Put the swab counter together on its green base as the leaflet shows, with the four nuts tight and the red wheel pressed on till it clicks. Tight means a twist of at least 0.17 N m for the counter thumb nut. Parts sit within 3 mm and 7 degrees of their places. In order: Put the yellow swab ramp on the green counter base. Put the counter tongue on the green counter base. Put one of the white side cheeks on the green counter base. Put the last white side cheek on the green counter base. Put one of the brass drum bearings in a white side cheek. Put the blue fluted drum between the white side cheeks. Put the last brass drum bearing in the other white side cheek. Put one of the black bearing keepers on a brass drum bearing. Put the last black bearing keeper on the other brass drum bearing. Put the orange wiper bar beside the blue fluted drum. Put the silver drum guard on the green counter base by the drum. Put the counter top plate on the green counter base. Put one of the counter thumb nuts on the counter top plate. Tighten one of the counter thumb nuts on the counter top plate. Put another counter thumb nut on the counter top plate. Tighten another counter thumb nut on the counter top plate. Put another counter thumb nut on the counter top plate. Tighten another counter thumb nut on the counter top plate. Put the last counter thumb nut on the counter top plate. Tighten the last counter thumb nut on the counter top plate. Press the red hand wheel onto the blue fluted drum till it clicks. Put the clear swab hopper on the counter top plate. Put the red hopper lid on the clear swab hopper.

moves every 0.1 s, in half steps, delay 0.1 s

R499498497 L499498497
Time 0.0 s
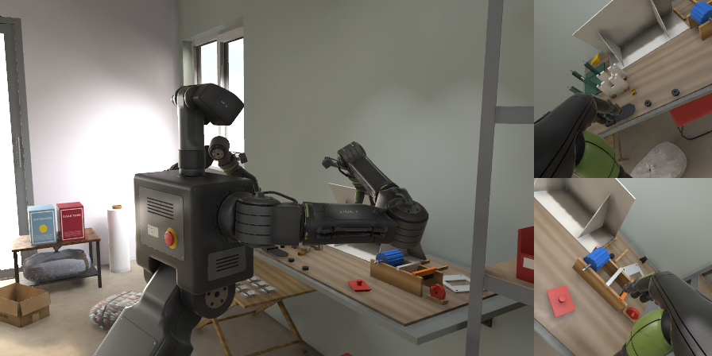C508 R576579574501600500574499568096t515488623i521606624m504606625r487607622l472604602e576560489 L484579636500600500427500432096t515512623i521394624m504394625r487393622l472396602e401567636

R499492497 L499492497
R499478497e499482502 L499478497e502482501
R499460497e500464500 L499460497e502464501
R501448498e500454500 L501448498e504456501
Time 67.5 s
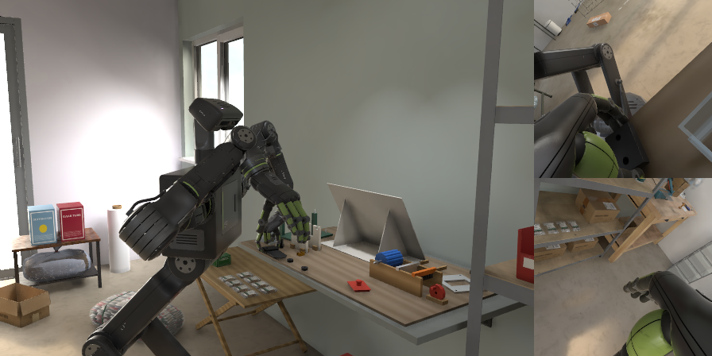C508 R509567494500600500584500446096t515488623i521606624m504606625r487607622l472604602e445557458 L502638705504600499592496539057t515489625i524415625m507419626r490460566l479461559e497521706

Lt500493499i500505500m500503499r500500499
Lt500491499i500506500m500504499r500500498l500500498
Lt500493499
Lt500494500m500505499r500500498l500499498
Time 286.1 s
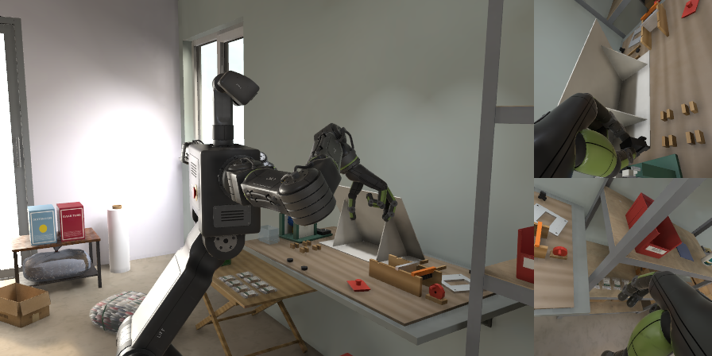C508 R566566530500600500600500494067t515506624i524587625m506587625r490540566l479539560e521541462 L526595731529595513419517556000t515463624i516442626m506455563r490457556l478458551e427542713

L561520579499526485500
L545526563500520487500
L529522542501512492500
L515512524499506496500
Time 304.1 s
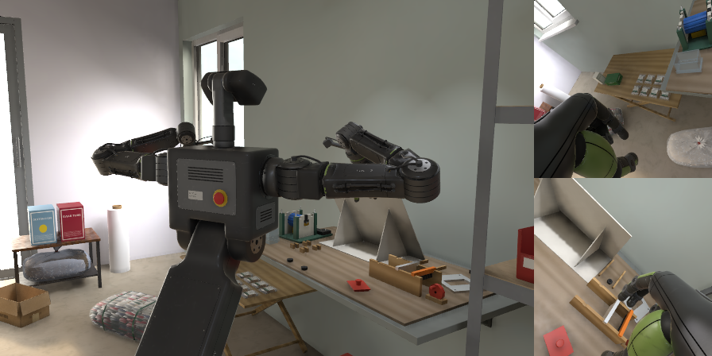C508 R579566602500600500575500567067t515506624i524587625m506587625r490540566l479539560e594541519 L435568679500600501485501401009t515471624i515436625m507456574r490460566l478461560e359542648

B502495529
B501498516
B502497510
B507491518
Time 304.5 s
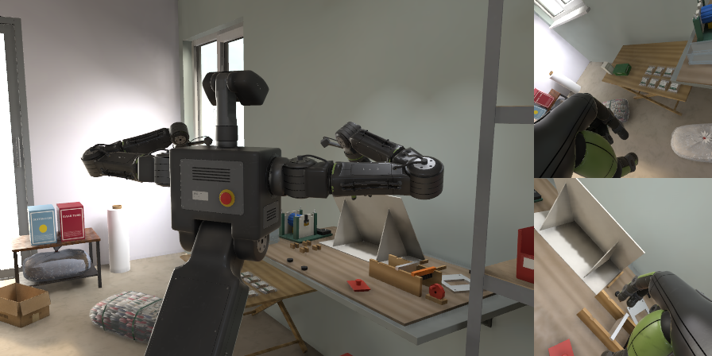C508 R578566610500600500569500572067t515506624i524587625m506587625r490540566l479539560e600541530 L429568676500600501492501400009t515471624i515436625m507456574r490460566l478461560e355542637

B514483536
B520476551
B522473556
B520475552
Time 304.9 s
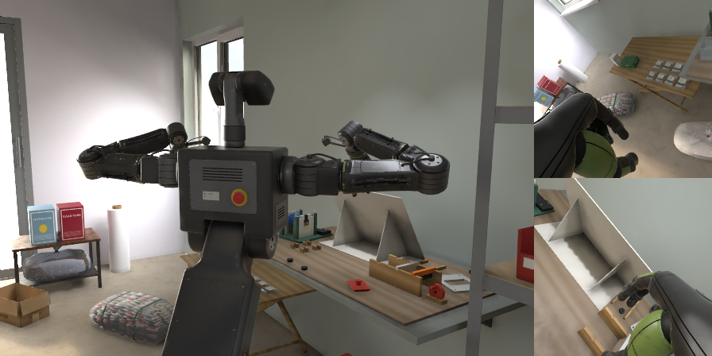C508 R581566624501600500561499580067t515506624i524587625m506587625r490540566l479539560e610541545 L425568673500600501504501400009t515471624i515436625m507456574r490460566l478461560e356542629

B515481540
B508490521
hold
hold
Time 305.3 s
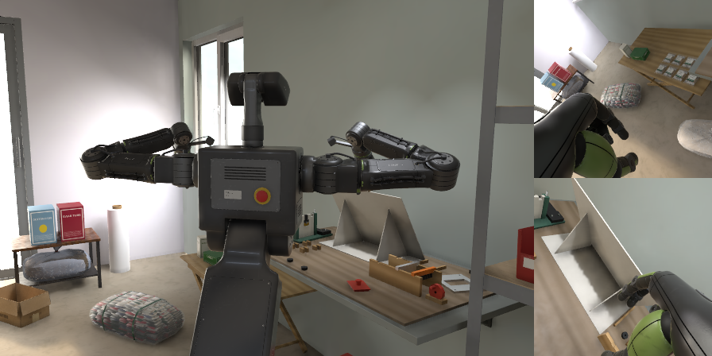C508 R585567638500600500553500585067t515506624i524587625m506587625r490540566l479539560e623541565 L425568672499600501513501401009t515471624i515436625m507456574r490460566l478461560e360542617

hold
hold
hold
hold
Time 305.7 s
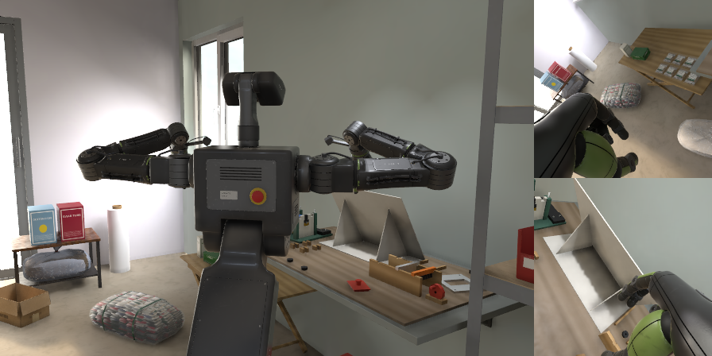C508 R584566637500600500553500585067t515506624i524587625m506587625r490540566l479539560e622541564 L424568671500600501513501401009t515471624i515436625m507456574r490460566l478461560e360542617

hold
hold
hold
Ri499501500m500498499
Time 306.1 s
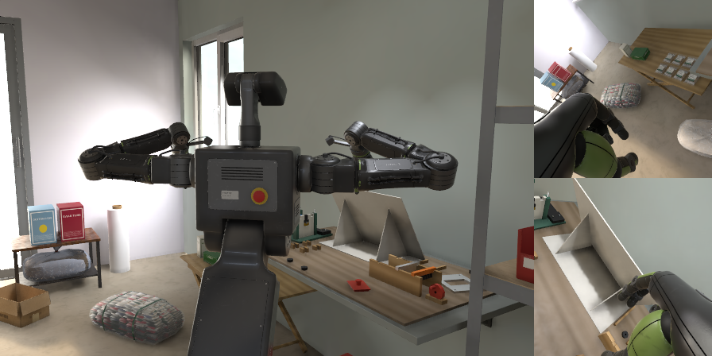C508 R584566637500600500553500585067t515506624i524587625m506587625r490540566l479539560e622541564 L424568671500600501513501401009t515471624i515436625m507456574r490460566l478461560e360542618

Rt500495501i497507501m499483493
Rt500488500i494513500m499466478
Rt500484499i494515498m500463461
Rt500487498i494511497m501474461
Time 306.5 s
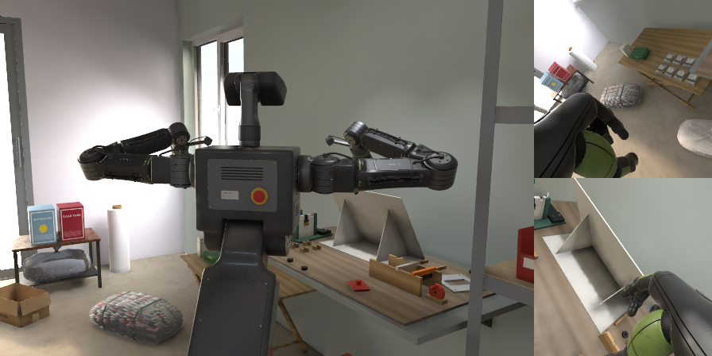C508 R584566637500600500553500585067t515498625i520598626m505561611r490540566l479539560e622541564 L424568671500600501513501401009t515471624i515436625m507456574r490460566l478461560e360542617

hold
hold
Rm500499494
hold
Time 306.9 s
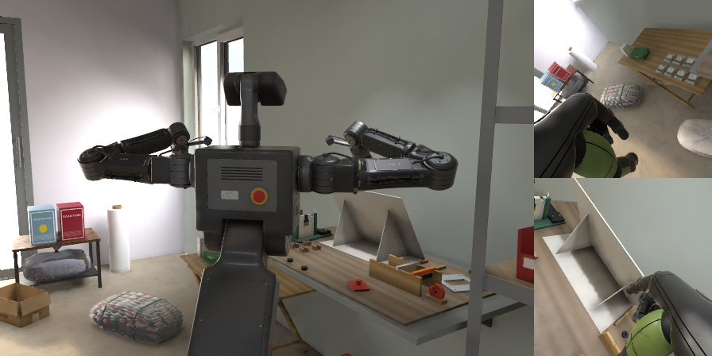C508 R584566637500600500553500585072t515488623i515606623m506544579r490540566l479539560e622541564 L424568671500600501513501401009t515471624i515436625m507456574r490460566l478461560e360542617

hold
hold
Rm500500499
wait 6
R500478500500502500500t500504501i500496501
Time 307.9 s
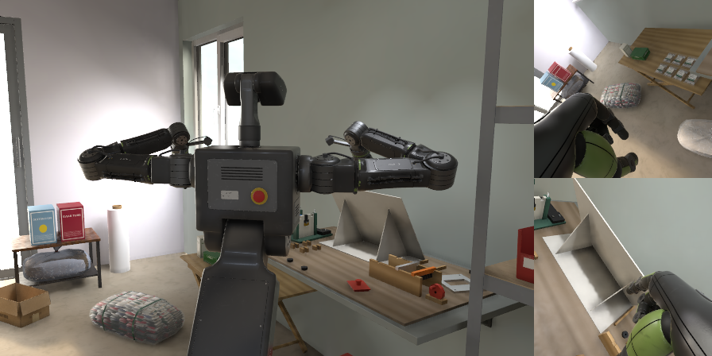C508 R584566637500600500553500585072t515488623i515606623m506544574r490540566l479539560e622541564 L424568671500600501513501401009t515471624i515436625m507456574r490460566l478461560e360542617

R503452499500504500500t500517501i500481502
R513422500500508500500
R530406505500512500500t500513501i500485501
R564416510500514500500t500513500i500488500
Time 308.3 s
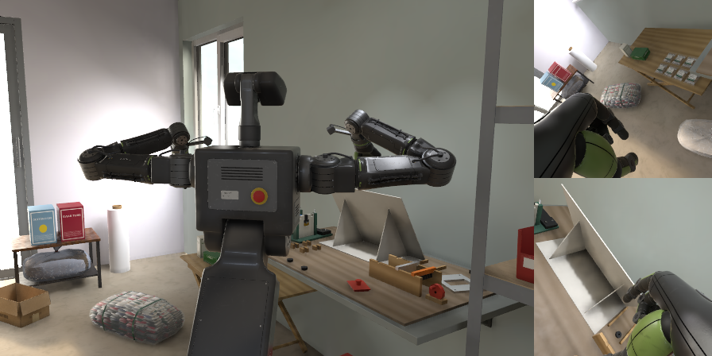C508 R586554637500600500557499582048t515503624i515588625m506544574r490540566l479539560e622539568 L424568671500600501513501401009t515471624i515436625m507456574r490460566l478461560e360542617

R598440516500516500500t500514500i500488500
R621468518500516500500t500513500i500489500
R627490518501514498500t500511500i500488500
R630500517501512498500t500509500i500495500
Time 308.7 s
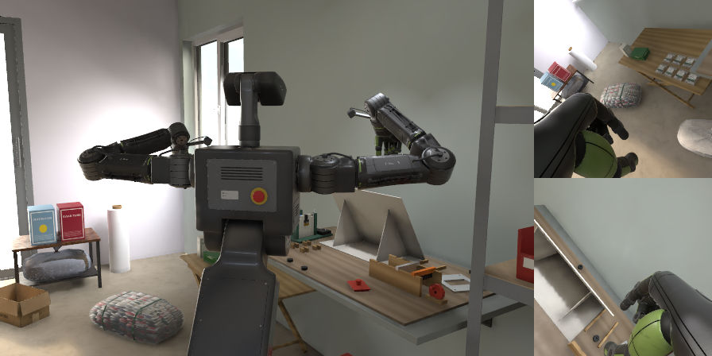C508 R607543641499600500565500576027t515517625i515575626m506543574r490540566l479539560e622538569 L424568671500600501513501401009t515471624i515436625m507456574r490460566l478461560e360542617

R629500519501512498500t500508500i500494500
R631500520501514498500t500502499i500494499
R629500521501514496500t501514496i502481495m500500498r500500498l500500498
R628500516501514496500t500506499i500494499m500501500r500500499l500500499
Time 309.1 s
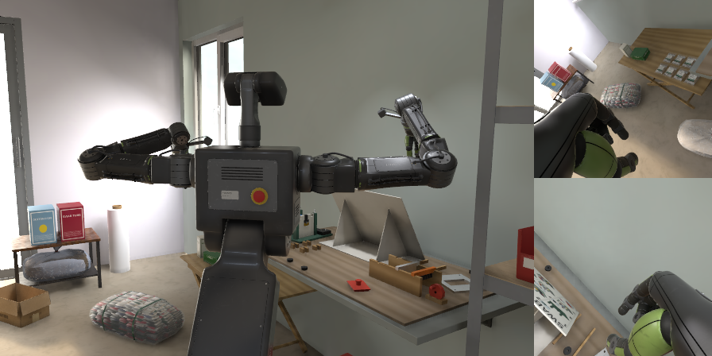C508 R635543644499600500572501569015t515525624i515567625m506543574r490540566l479539560e622539567 L424568671500600501513501401009t515471624i515436625m507456574r490460566l478461560e360542617

R629500508501514498500t502516496i502487496m500500498r500500498l500500498e499492521
R630500498501514498500t500494502i499509503m500500501r500500501l500500501e499488521
R628500487501512496500m500500501
R624512474499514496500i498511503r500500502
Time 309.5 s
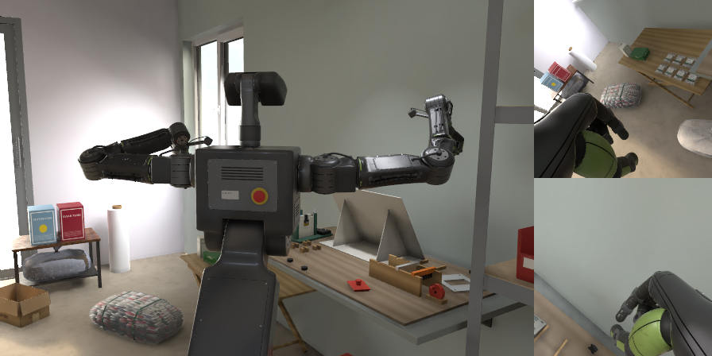C508 R662544645498600500578501562003t516534623i516559624m506544573r490540565l479539558e622538571 L424568671500600501513501401009t515471624i515436625m507456574r490460566l478461560e360542617

R614528467499514496500
R587562472501516496500
R556598480501516496500
R530620487501516496500
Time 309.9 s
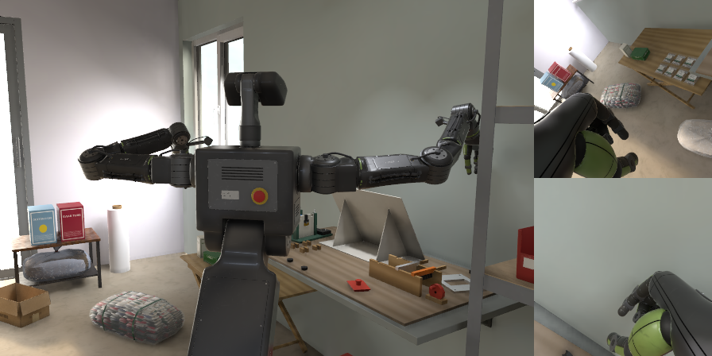C508 R683553639499600500584501554014t515527624i515567626m506544574r490540566l479539559e622538574 L424568671500600501513501401009t515471624i515436625m507456574r490460566l478461560e360542617

R510626495501514498500
R498626499501512498500
R496626499500512500500
R496626499500512500500
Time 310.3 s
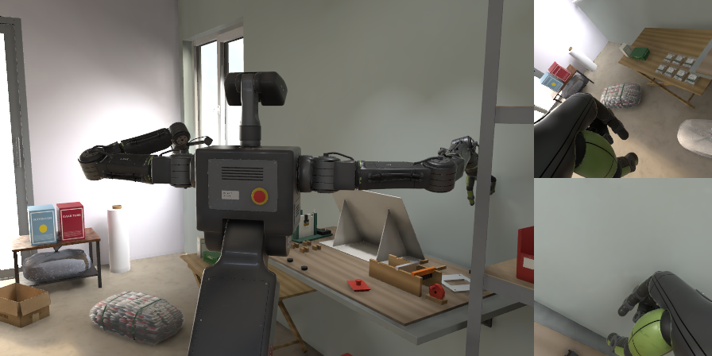C508 R686581638500600500589500545014t515527624i515567626m506544574r490540566l479539559e622543566 L424568671500600501513501401009t515471624i515436625m507456574r490460566l478461560e360542617

R497626501500514500500
R497616501502512501500
R497602501502510501500
R499574497501508498500
